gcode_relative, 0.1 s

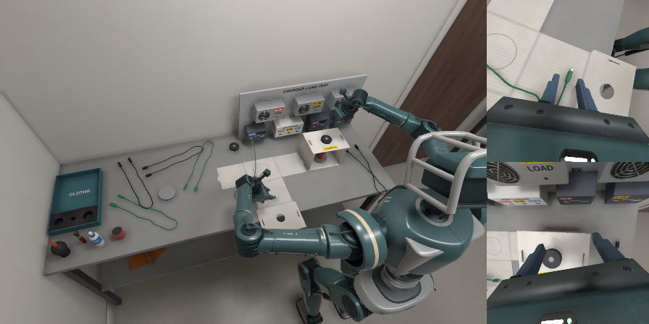R 637 -107 213, 34 5 -94, 16 -99 0, 90. L 435 304 55, 5 -63 -78, -100 -9 0, 33. Base. Camera -139 670 1139, 57 -23 -79, -33 -94 3

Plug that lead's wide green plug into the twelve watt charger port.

T1 G91 G1 X9.4 Y12.9 Z-6.8 A-0.2 B0.3 C-3.1 S90.4
